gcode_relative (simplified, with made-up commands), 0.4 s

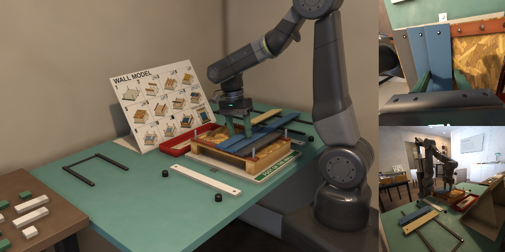R 416 75 71, -19 -5 -98, 95 24 -19, 61. Base. Camera -444 788 534, 80 -48 -36, -53 -85 -5

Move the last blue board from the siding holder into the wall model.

G91 G1 X6.0 Y-17.7 Z36.1
